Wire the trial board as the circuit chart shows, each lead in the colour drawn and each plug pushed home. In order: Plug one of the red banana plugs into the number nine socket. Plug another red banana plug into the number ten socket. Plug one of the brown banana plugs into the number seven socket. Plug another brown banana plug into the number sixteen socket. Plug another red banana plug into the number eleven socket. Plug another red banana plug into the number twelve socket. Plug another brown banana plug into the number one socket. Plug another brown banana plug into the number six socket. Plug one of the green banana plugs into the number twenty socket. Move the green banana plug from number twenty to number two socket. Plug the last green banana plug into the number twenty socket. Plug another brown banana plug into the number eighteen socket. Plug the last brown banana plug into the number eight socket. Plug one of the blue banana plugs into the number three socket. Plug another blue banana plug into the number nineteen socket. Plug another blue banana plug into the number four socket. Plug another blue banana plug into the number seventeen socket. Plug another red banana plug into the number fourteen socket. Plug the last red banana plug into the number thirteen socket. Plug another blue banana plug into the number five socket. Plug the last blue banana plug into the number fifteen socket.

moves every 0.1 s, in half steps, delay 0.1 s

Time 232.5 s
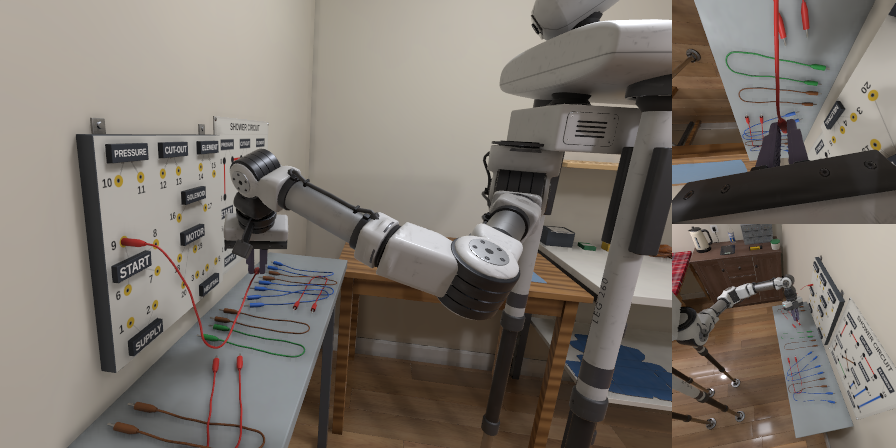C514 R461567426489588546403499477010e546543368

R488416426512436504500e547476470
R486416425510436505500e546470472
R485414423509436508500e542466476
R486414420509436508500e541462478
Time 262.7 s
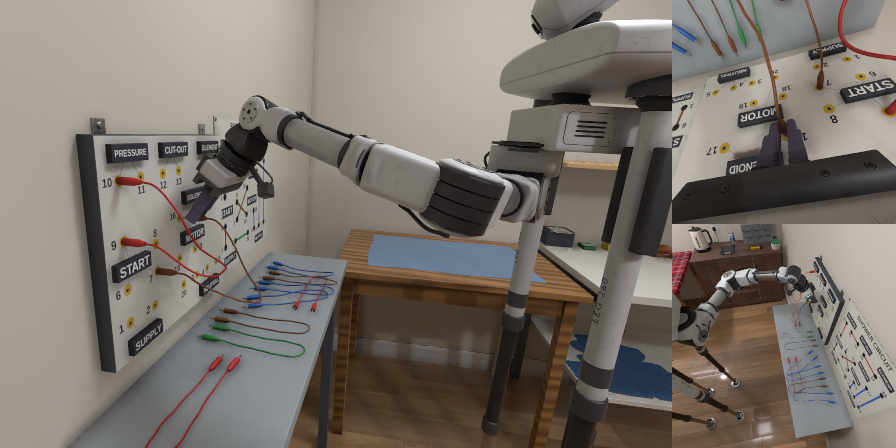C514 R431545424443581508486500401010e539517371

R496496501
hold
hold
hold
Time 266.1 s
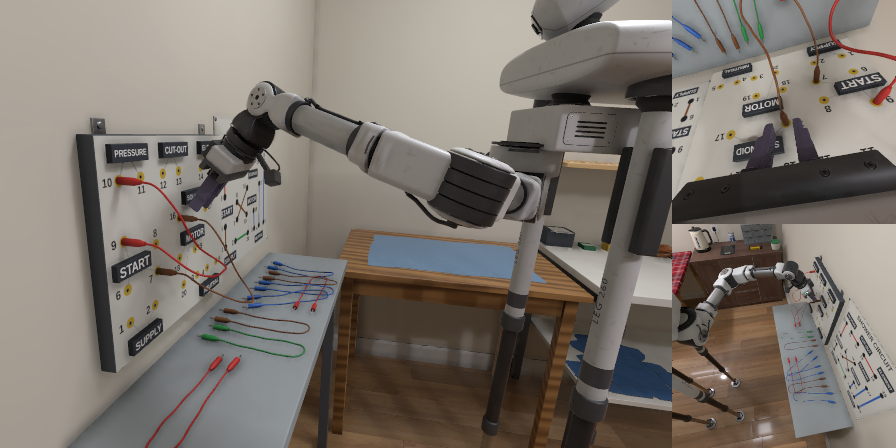C514 R437537423441580509486500401025e543513369

R618494482e584504456
R620498482e591512457
R620502482499502498500e595512463
R616512481499512498500e604530464
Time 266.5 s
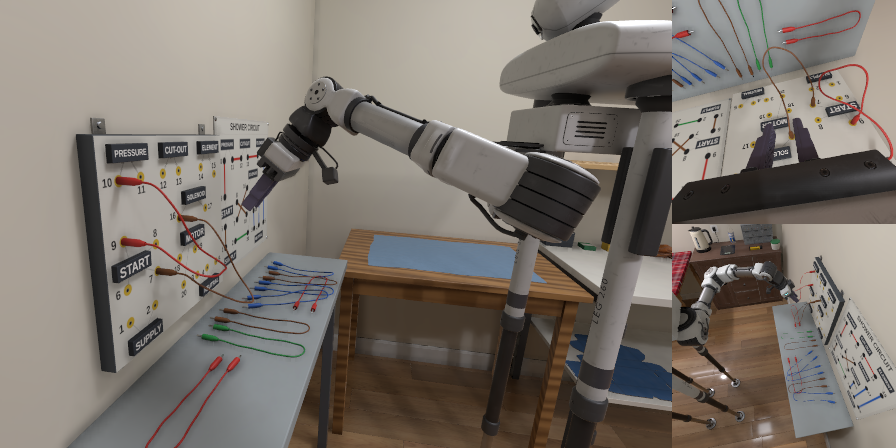C514 R462535420441580508486500401025e562514359

R608526477502524499500e608558471
R581550478502544499500e593588482
R549570477502562499500e573606493
R525580479503570501500e544604507
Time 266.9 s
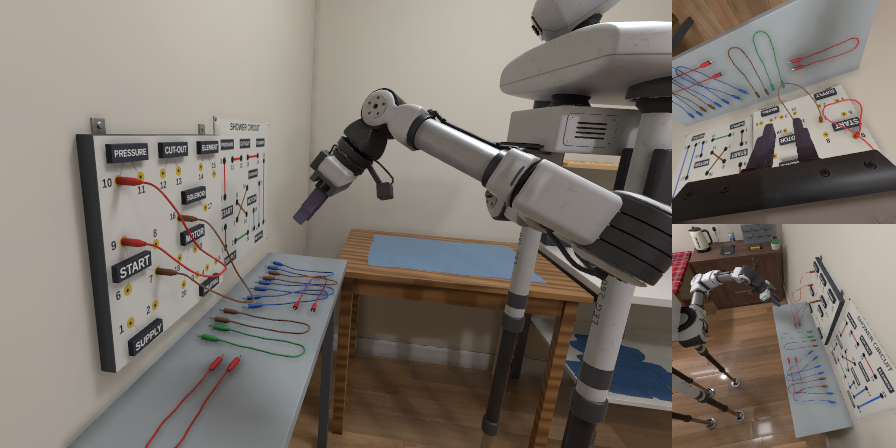C514 R484540415443580519468500405025e584526353

R513580481503570501500e521592512
R511580482503570501500e503578516
R512580479503568501500e492562515
R512580479501568502500e482548514
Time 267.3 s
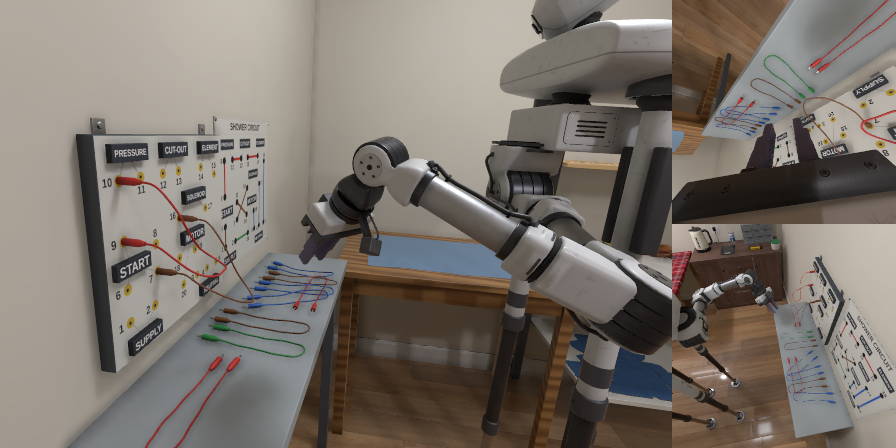C514 R489557411460579547425501434025e591547355

R513578477501570502500e471536514
R513578475503570501500e460526513
R507580477503568501500e449518512
R479580482501562502500e423508517
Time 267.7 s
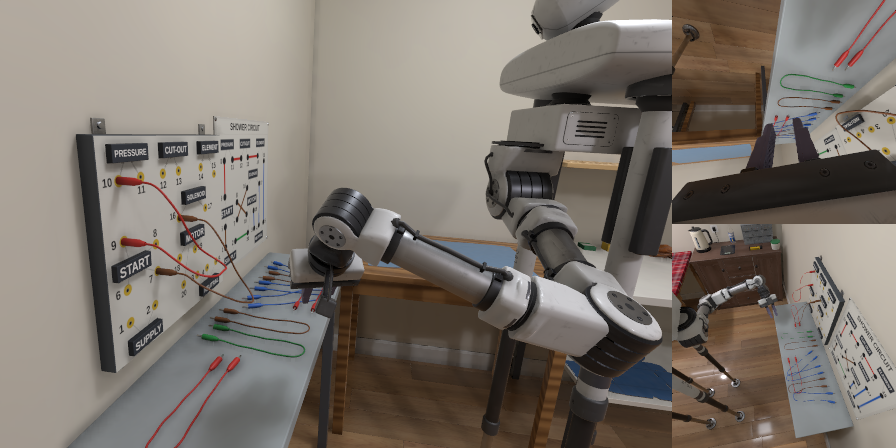C514 R492575407488577563402500480025e585556358

R448574488500554500500e398496523
R416558500500534500500e386488531
R394540510e386484537
R383530515499502503500e388478545
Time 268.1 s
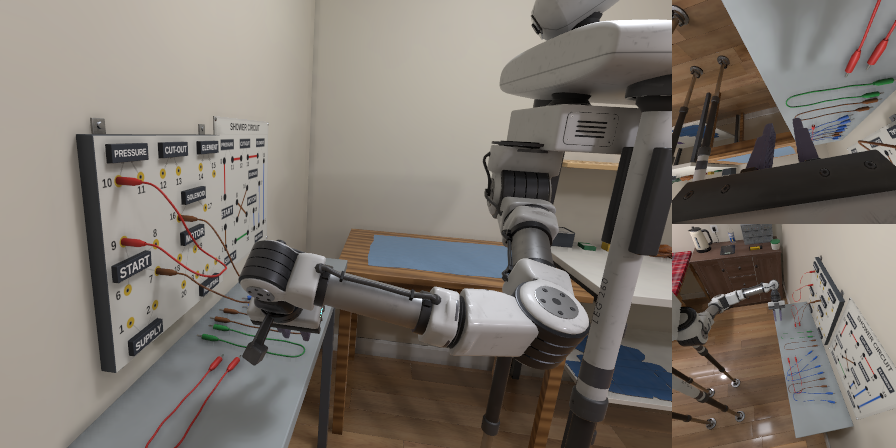C514 R482591404513576564402501519025e565556363

R385526516
R406520514
R432512512
R461504504
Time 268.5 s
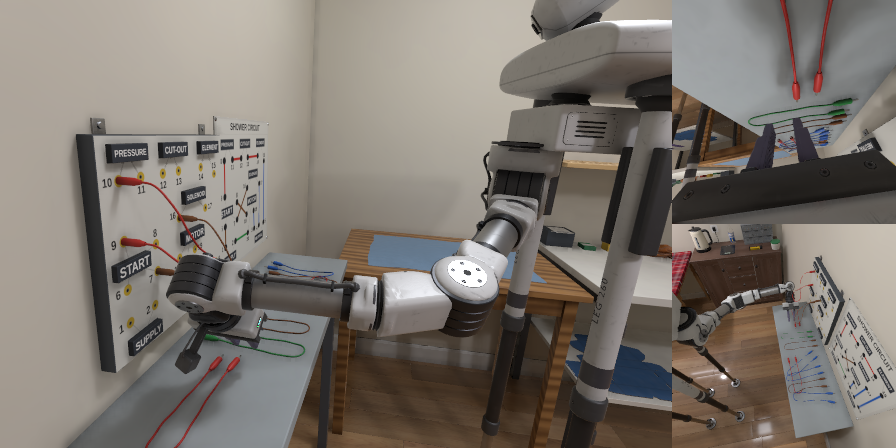C514 R460598407515576564402501521025e542552374

R484500501
hold
hold
hold
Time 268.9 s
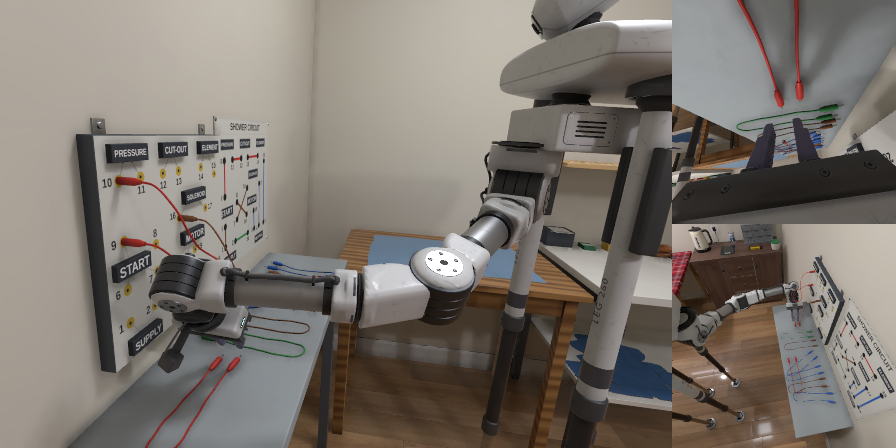C514 R455599408513576563402500520025e537551377

R500528500498504501500
R498556501498506501500
R499560503e494518515
R498544501501502502500e496508508
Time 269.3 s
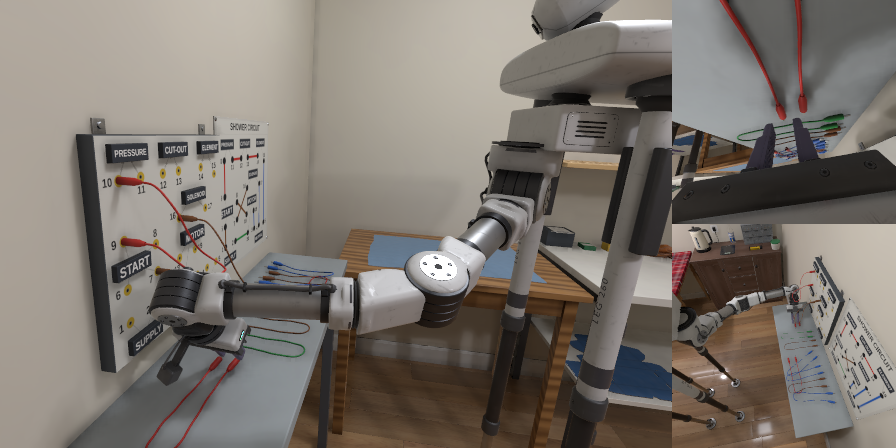C514 R455606408515577562403501523025e536553379

R500522500e497508505
R500508500e501504502
hold
R500500500500500500474
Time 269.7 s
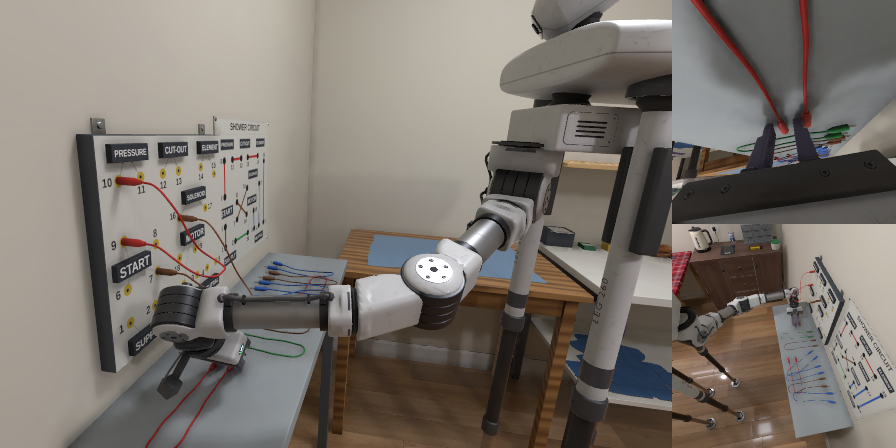C514 R455610408515577563403500524025e535555380

hold
hold
hold
hold
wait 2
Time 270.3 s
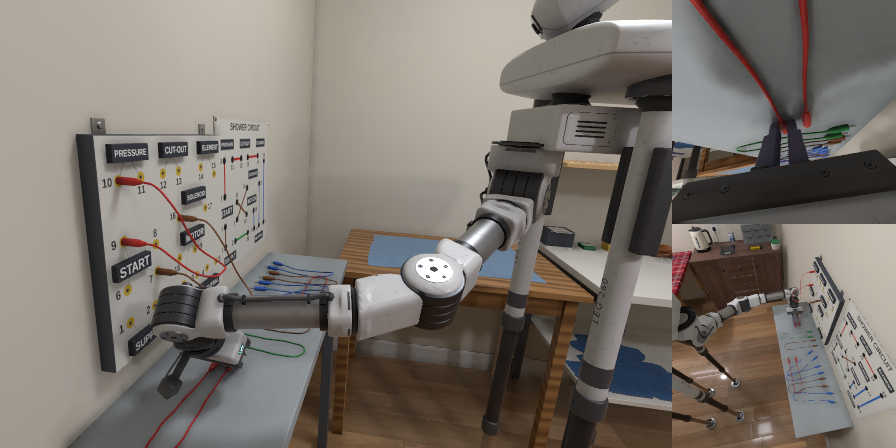C514 R455610408515577563403500524010e535554380

hold
R524480496500488500500
R550458492499474498500
R570438488500464500500
R578426487500458500500e627514433
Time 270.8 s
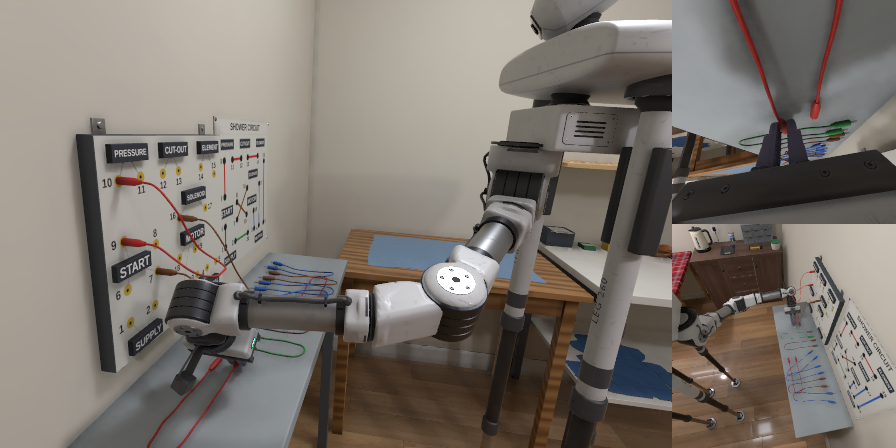C514 R460606407509577563401500514010e545556374

R573414486502452499500e624502442
R559404487501448497500e610490456
R535392484501442497500e584480468
R513384483502438499500e563466473
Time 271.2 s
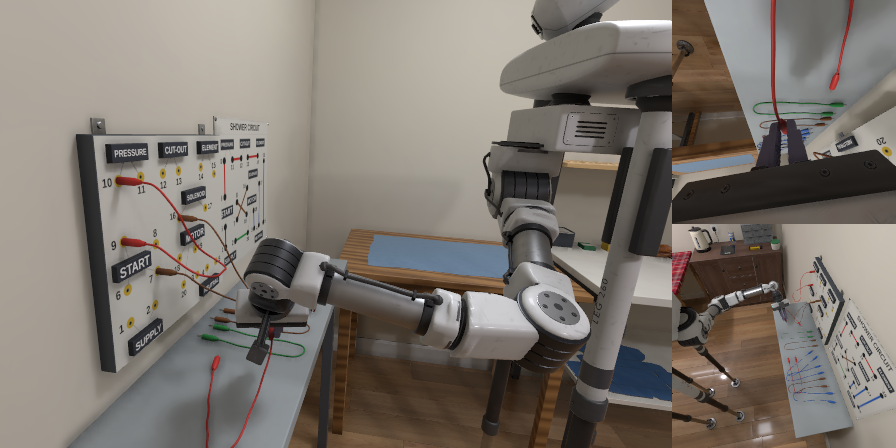C514 R474588405486577562402499479010e571557362

R496382482500438500500e542454476
R488384483500438500500e530444477
R486382482500438500500e517430480
R487382479500436500500e515422482
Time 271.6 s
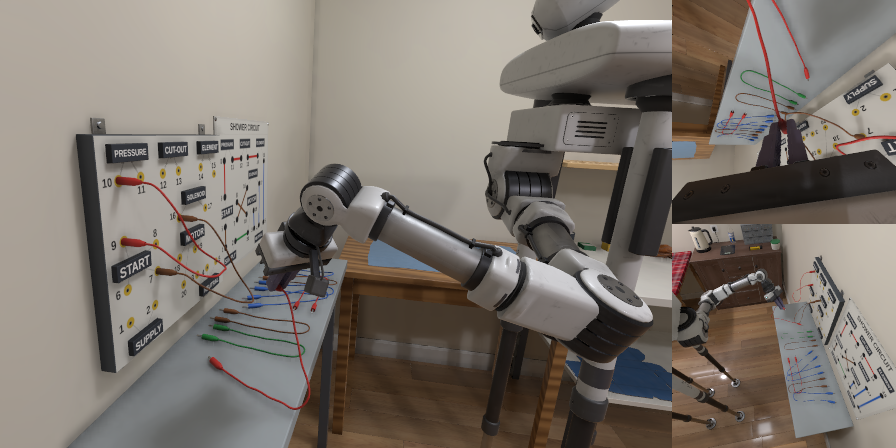C514 R474562400460577549423500437010e581548356

R487382481501436502500e510412486
R486384482501438502500e497400490
R469392483502442499500e477398499
R450404489502448499500e453404511
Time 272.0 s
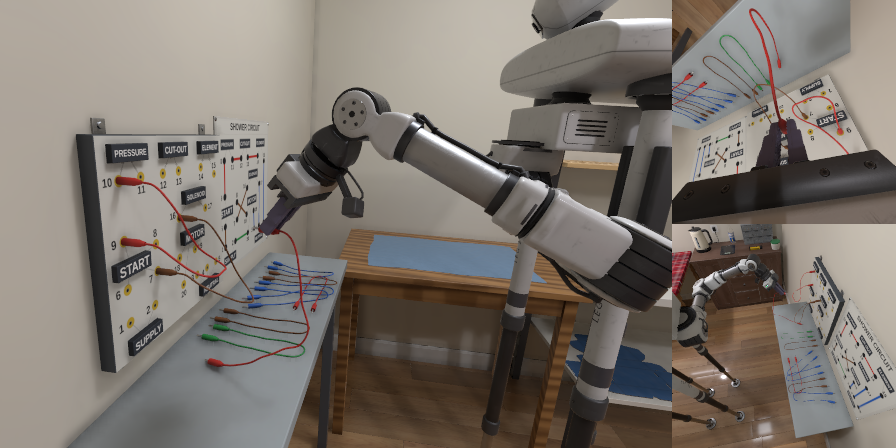C514 R471536395441577524461499408010e583528353

R420438499500466500500e428430519
R396476511501486502500e410464527
R381492516501496502500e402474536
R385498516e404482542
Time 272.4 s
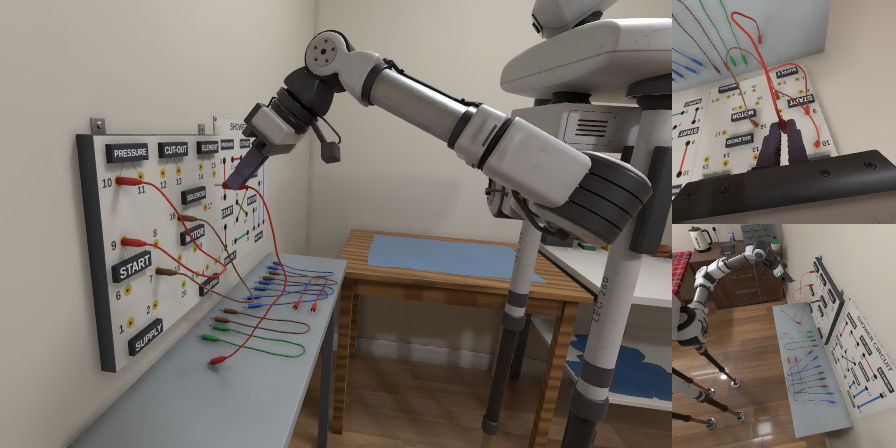C514 R455522395437577509485500401010e568512357

R409500513
R437502508
R465502503
R485500501
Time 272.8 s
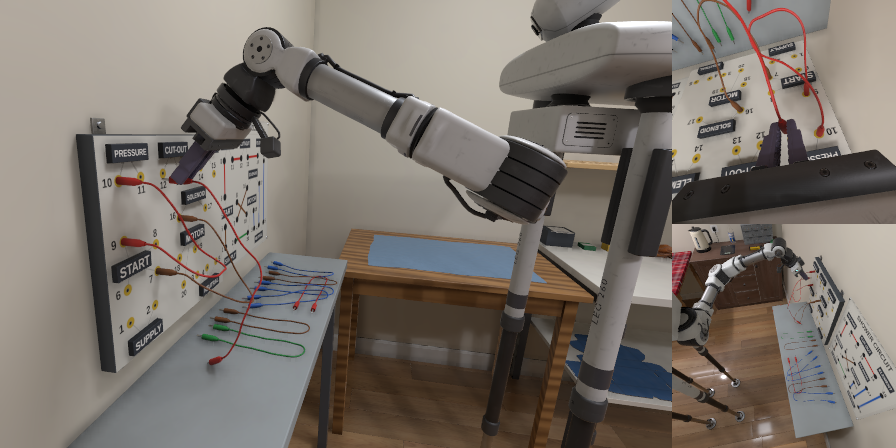C514 R435522398437577509486500401010e551510365

hold
hold
hold
hold
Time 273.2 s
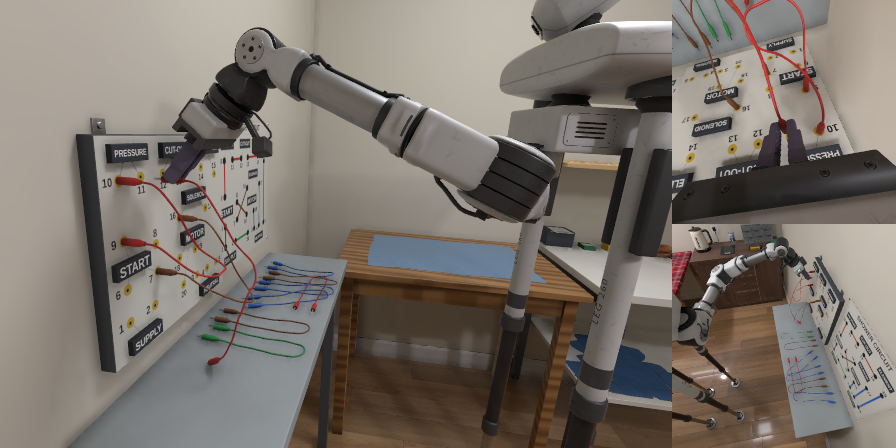C514 R433522398437577509486500401010e550510365

hold
R489498499501500502500
R479494499
R475496502
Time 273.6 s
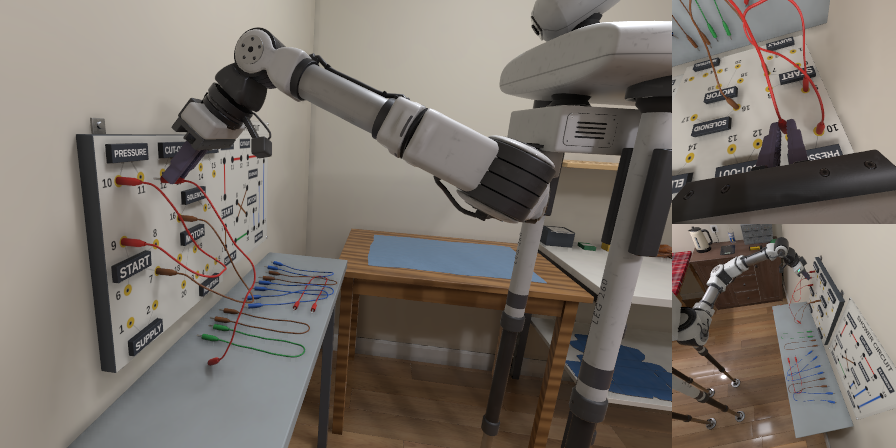C514 R432522398437577509486500401010e549510366

R478500503
R482506502
R486508502
R490504501
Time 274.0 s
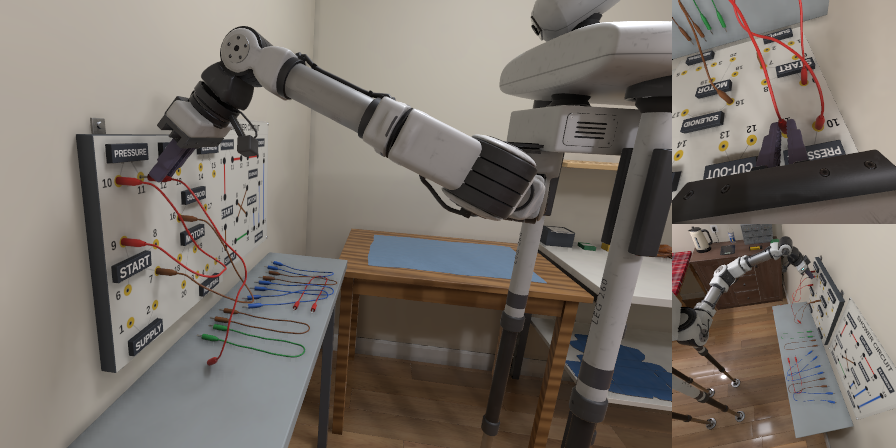C514 R427522398437577509486500401010e545510368

R492500501
hold
R496500501
R498500501499498503500
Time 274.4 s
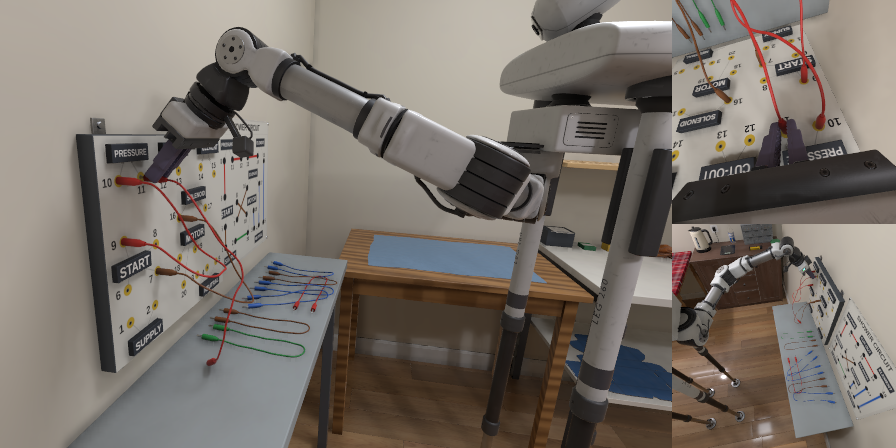C514 R426522398437577509486500401010e544510369

Re504490499
R498500501500500500500
hold
hold
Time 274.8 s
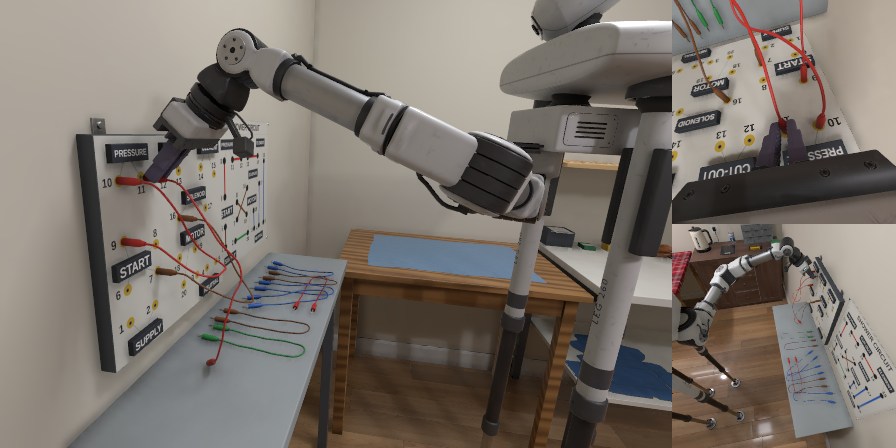C514 R426522398436577508486500401010e544509369

R492500501
R484500503501500502500
R480500502500500506500
R476502504501500510500
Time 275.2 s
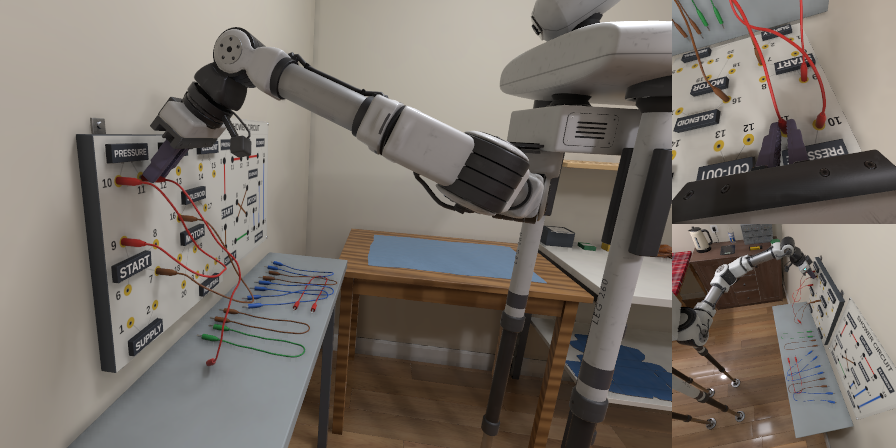C514 R425522398437577509486500401010e543509370

R476500504502500506500
R476500504501500502500
R476502504500500506500
hold
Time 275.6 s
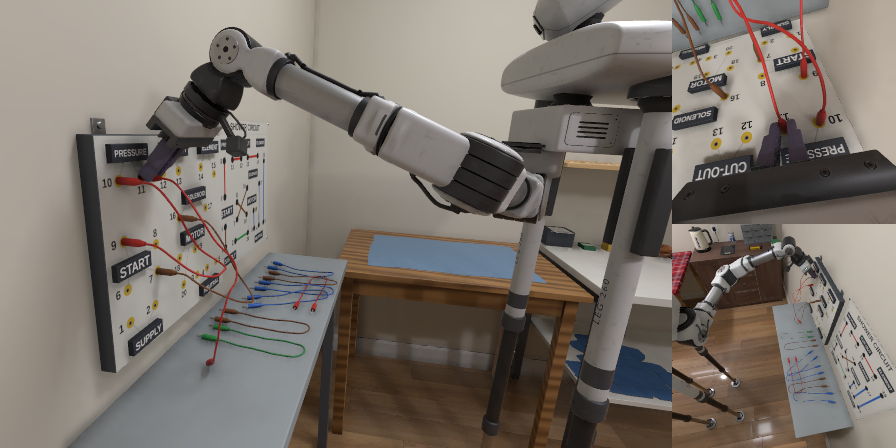C514 R423522398436577509486500401011e542509371

R482504502501500508500
hold
hold
R486504502501500504500
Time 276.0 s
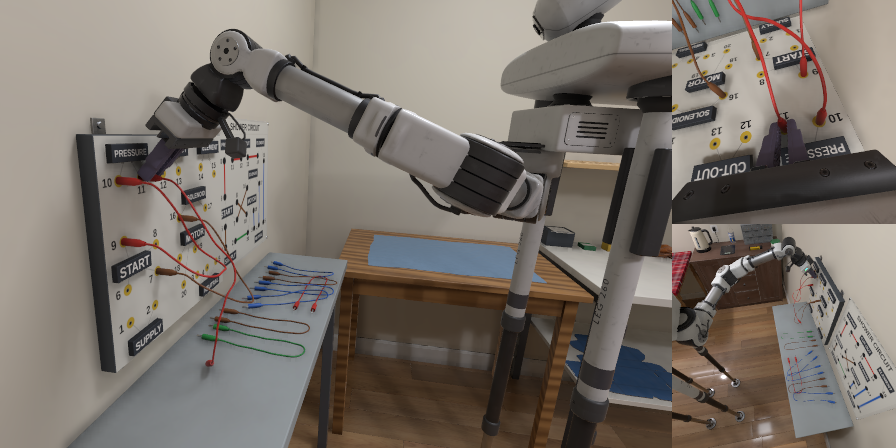C514 R423522399435575509486500401010e542510370

R490504501501500502500
R498502501500500500500
R504502501499500498500
hold
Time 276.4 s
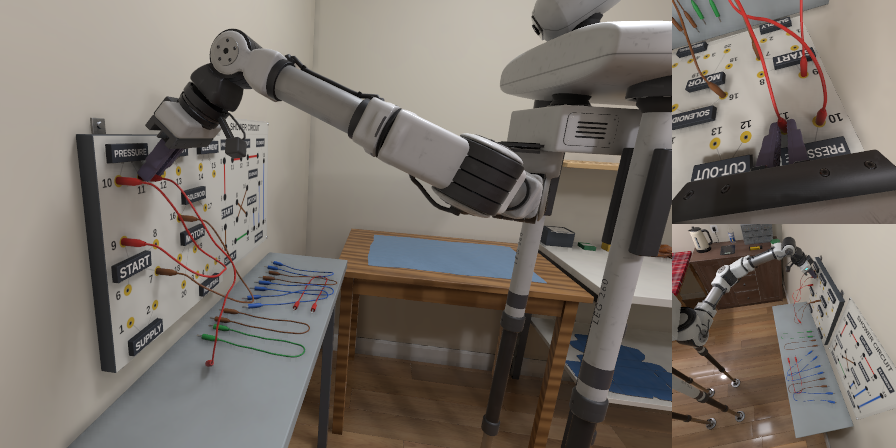C514 R423522399435575509486500401010e542510370

hold
R504502501499500498515
hold
hold
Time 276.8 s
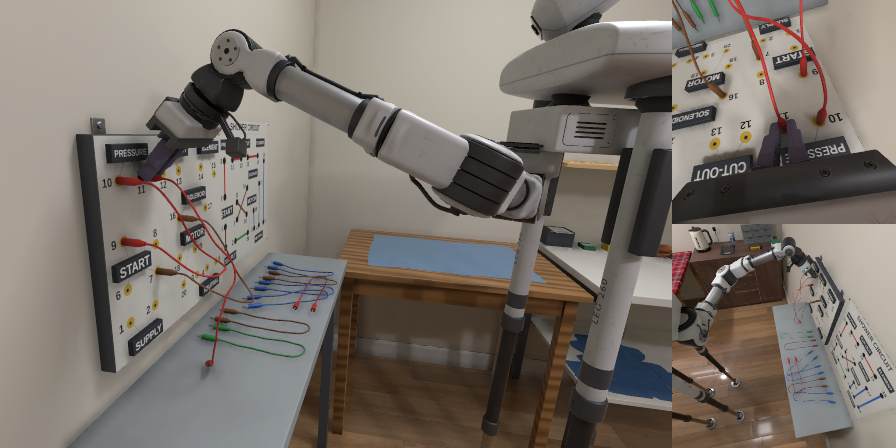C514 R423522399435575508487499401010e543510370

hold
hold
hold
R504496499
R522478497499500498500
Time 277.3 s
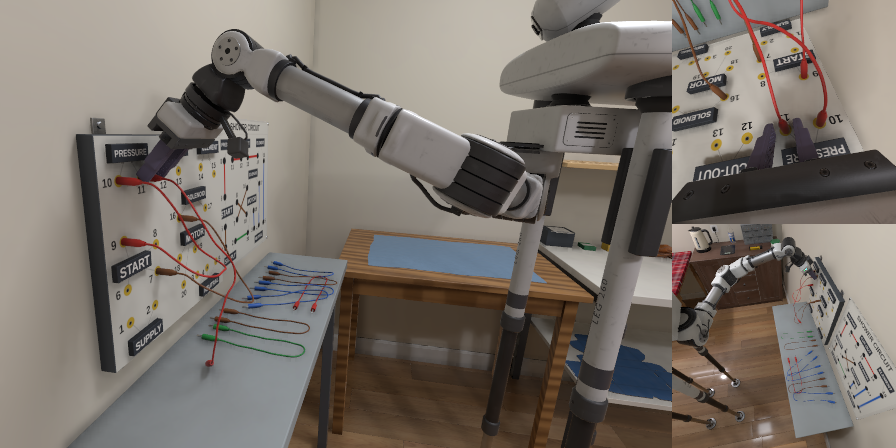C514 R424522399436576509487500401025e543510370

R548458493500500494500e529474486
R585462489499500484500e544466479
R611476485496500474500e554462478
R623492483493502466500e554466480
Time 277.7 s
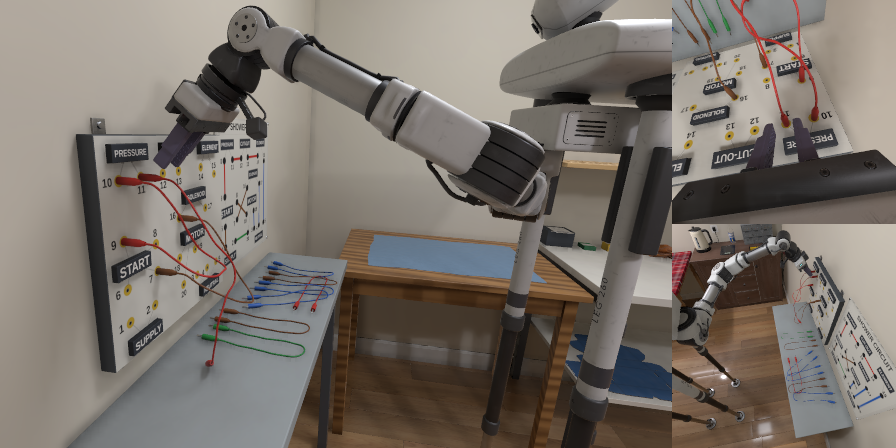C514 R434515397440579508487500401025e549505367

R625504482494506464500e553476481
R614534488494518468500e553504474
R597564494494532477500e551536469
R569594498498546486500e543564469
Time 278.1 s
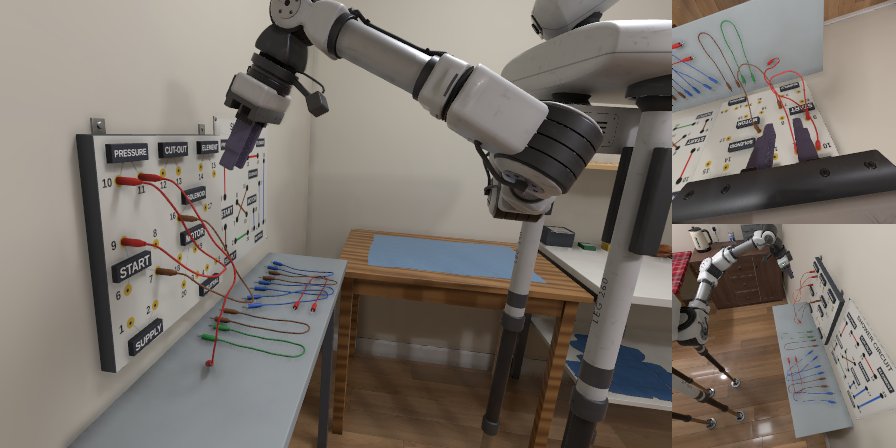C514 R460516394460591507481499402025e561501362

R544612505501554496500e535588472
R530620509503558501500e530596477
R528618510503558503500e527594485
R530618509503558501500e523594493
